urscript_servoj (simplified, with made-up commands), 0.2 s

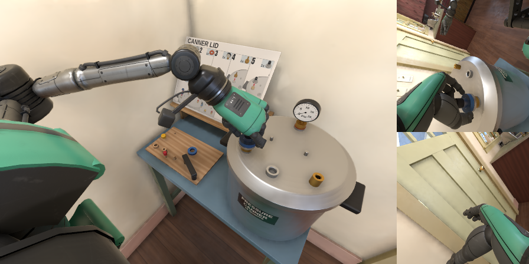R joints -35 0 41 140 31 -20 78, 365 -452 282, 96 22 -16, 23 -97 6, 96, tips 15 -12 123, 21 106 124, 4 106 125, -13 107 122, -28 104 102. L joints 83 80 -71 133 102 -53 -55, 407 154 305, 43 -3 -90, 9 100 1, 26, tips 15 -18 124, 15 -73 126, 6 -45 63, -10 -42 56, -22 -42 51. Torso joints 249. Base. Head 38 38. Camera 120 53 606, 55 48 -68, 61 -79 -7
right: servoj([-0.6156, 0.0044, 0.7225, 2.4509, 0.5403, -0.3504, 1.3616])
right: rq_move(0)
right: set_thumb([0.015, -0.012, 0.123])
right: set_index([0.021, 0.106, 0.124])
right: set_middle([0.004, 0.106, 0.125])
right: set_ring([-0.013, 0.107, 0.122])
right: set_little([-0.028, 0.104, 0.102])
left: servoj([1.4445, 1.3966, -1.2441, 2.3169, 1.7871, -0.9200, -0.9522])
left: rq_move(186)
left: set_thumb([0.015, -0.018, 0.124])
left: set_index([0.015, -0.073, 0.126])
left: set_middle([0.006, -0.045, 0.063])
left: set_ring([-0.010, -0.042, 0.056])
left: set_little([-0.022, -0.042, 0.051])
set_torso([0.249])
set_base([0.000, 0.000, 0.0000])
set_head([0.6590, 0.6613])

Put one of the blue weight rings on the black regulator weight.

left: servoj([1.4555, 1.3945, -1.2329, 2.3142, 1.7998, -0.9342, -0.9416])
left: rq_move(173)
left: set_thumb([0.015, -0.013, 0.124])
left: set_index([0.015, -0.079, 0.126])
left: set_middle([0.006, -0.044, 0.065])
left: set_ring([-0.011, -0.043, 0.057])
left: set_little([-0.021, -0.041, 0.052])
